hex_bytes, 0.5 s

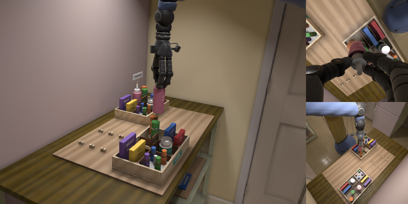R 42 264 999, -1 100 -2, 38 -1 -92, 21, tips 0 -22 174, 15 21 177, -15 22 177. Base. Camera 568, 2 34 94, 100 -5 0

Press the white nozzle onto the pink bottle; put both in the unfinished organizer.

461AC4A678007E39AFF63800800800800800800800800800800800800
